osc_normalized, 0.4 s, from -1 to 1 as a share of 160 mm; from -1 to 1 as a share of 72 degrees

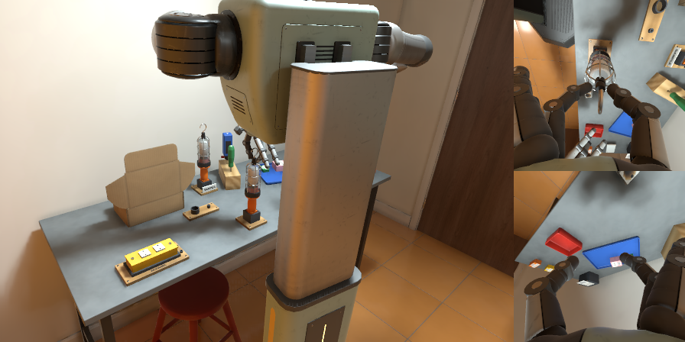R 402 -395 975, 38 -18 -91, 44 90 0, 59, tips 0 -40 145, 23 100 132, 0 37 146, -23 102 129. L 393 -112 1031, 0 0 -100, 98 19 0, 21, tips 0 20 145, 23 -95 135, 0 -18 147, -23 -96 135. Camera -589 459 1518, 77 -46 -43, -49 -87 5

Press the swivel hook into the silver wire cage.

[0.000, 0.000, 0.000, 0.000, 0.000, 0.000, 0.05, 0.000, 0.000, 0.000, 0.000, 0.000, 0.000, 0.000, 0.000, 0.000, 0.000, 0.000, 0.000, -0.001, 0.008, 0.269, 0.000, 0.000, 0.000, 0.40, 0.000, 0.056, 0.000, 0.000, -0.022, -0.018, 0.000, -0.056, 0.000, 0.000, -0.026, -0.021]
